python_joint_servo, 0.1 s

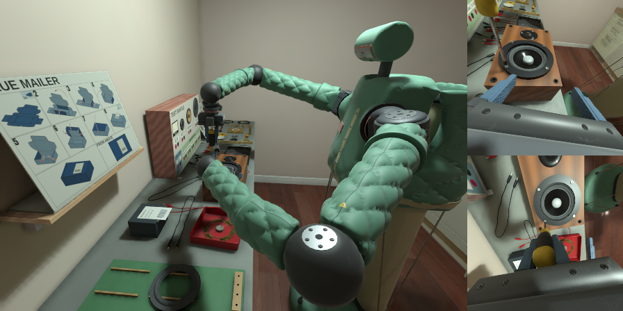R joints 105 27 -100 104 -78 84 -16, 725 23 1108, 0 0 -100, -100 -3 0, 29. L joints 74 58 -87 116 -51 48 -67, 640 103 984, -18 -83 -53, -98 22 0, 110. Torso joints 691. Base. Camera 495 952 1443, 13 -91 -40, -99 -14 1
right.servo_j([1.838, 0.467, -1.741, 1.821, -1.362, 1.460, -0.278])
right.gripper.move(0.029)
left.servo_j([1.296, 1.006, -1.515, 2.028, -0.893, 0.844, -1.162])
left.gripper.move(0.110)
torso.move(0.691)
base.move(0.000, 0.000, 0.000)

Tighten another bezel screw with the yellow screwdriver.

right.servo_j([1.817, 0.470, -1.713, 1.819, -1.374, 1.482, -0.746])
right.gripper.move(0.019)
left.servo_j([1.297, 1.006, -1.514, 2.028, -0.892, 0.845, -1.161])
torso.move(0.690)
